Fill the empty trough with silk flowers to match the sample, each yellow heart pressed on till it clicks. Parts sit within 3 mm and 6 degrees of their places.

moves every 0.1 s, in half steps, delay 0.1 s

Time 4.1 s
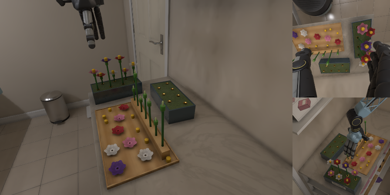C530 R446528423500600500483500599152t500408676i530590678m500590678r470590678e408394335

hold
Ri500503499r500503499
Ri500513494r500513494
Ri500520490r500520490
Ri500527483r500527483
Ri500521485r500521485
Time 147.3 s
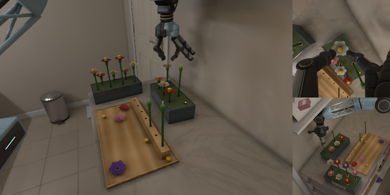C530 R529559453508599514595497468026t500474676i530623659m500524678r470619662e454473349

R503490407516492496500r500503497
R497480395518492497500r500507494
R478476396513496498500
R462482400509498498500t500499500m500501500r500507493
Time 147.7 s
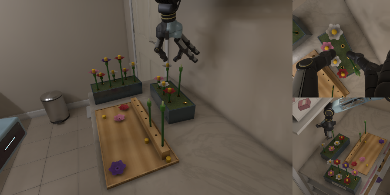C530 R529556433511596525596497472026t500474676i530623659m500524678r470620661e450457326

R455492402504502499500r500503497
R453500403r500502498
R455510402498504501500t500499500r500503498e452458441
R460520401495504503500r500504496e457464446
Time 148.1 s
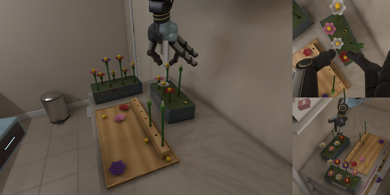C530 R519554412512595529596496471028t500473676i530623659m500525678r470622659e438444311

R461526402495504503500r500502498e457468454
R460528406495504503500
R458528407495504503500
R460526407
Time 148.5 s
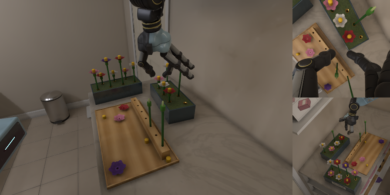C530 R510560391512596526595496468029t500473676i530623659m500525678r470625656e427437302

R466522415498502501500
R473516428498502501500
R480512446
R486508463498500501500
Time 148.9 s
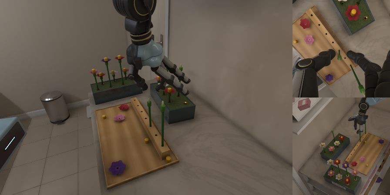C530 R503564374512596524594496466029t500473676i530623659m500525678r470625657e419433296

R495504482
hold
R499500502
hold
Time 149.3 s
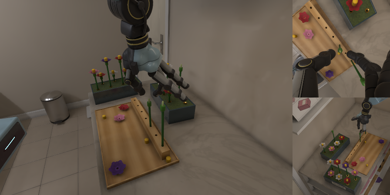C530 R502565370512596524594496467029t500473676i530623659m500525678r470625657e418433295

R500502500
R500512500
R499526502
R499536502
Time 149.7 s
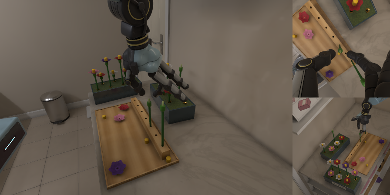C530 R501567371512596524594497467029t500473676i530623659m500525678r470625657e420434296

R500540500
R500538500
R500530500t500501500i500502498m500499500
R500516500t500505500m500495500
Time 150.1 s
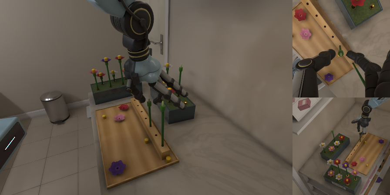C530 R502575371512596524594497467029t500473676i530623659m500525678r470625657e425436297

R501506498t500508500m500492500
Rt500507500
Rt500504499i500502498m500494498r500498502
R500500500t500501500i500503497m500499500r500499500
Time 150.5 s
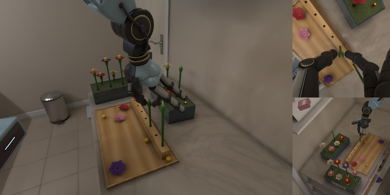C530 R502577371512596524594497467015t500480676i530622660m500518678r470625657e425436297

Rt500502499m500498499
R500498500t500507498i500501499m500490497r500496503
R500482500t500512496i500497503m500482493r500495504
R500462500t500513495i500493505m500480492r500493506e480490490
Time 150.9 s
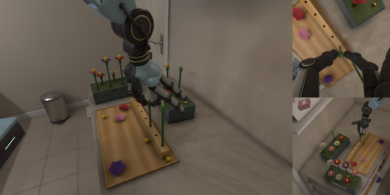C530 R502576371512596523594497467011t500481675i530620661m500516677r470622659e424436297

R498444499t500513495i500492506r500492506e470486489
R502434501t500513495i500492506r500492506e462484493
R512436510500502500500i500492505m500481492r500492505e475490499
R527444520500504500500i500493505r500492505
